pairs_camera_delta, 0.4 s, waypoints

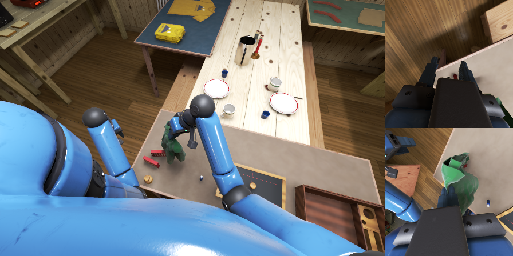R -82 30 658, -50 42 76, 79 -13 60, 4. L -368 48 782, -11 37 92, 79 -53 31, 50. Base. Camera 867, 0 -51 -86

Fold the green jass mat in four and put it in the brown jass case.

R: position x=+0 y=+0 z=+0 rotation rx=+0.0 ry=-0.1 rz=+0.0 grip=+1 | base forward=-1 left=-11 turn_left=-0.9
